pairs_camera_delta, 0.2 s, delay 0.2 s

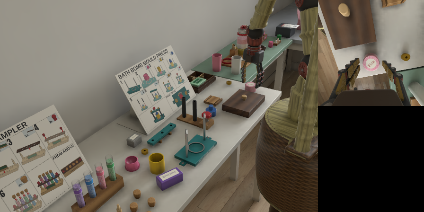R 490 -129 1661, 7 86 51, -68 -33 66, 76. Base. Camera 820, -8 -86 -51

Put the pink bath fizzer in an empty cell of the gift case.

position x=+0 y=+1 z=+1 rotation rx=+0.1 ry=+0.0 rz=+0.0 grip=-31 | base forward=+0 left=+0 turn_left=+0.0
